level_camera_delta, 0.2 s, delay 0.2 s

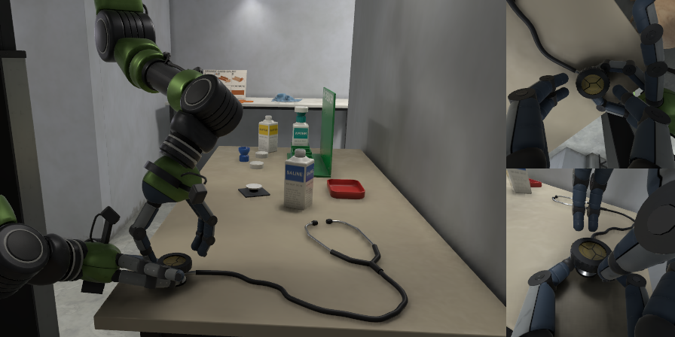R -122 325 593, 94 25 24, 31 -29 -91, 60, tips 0 -19 146, 12 103 128, -12 12 143. L -119 291 596, 1 100 0, -83 1 -55, 64, tips 0 42 145, 12 -40 147, -12 -40 146. Base. Camera 344, 0 25 97, 100 -1 0

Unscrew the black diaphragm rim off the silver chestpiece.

R500500500500500500485t500518493i500500500m500479490 L499498497500634501501i500499500m500500500 B500500500
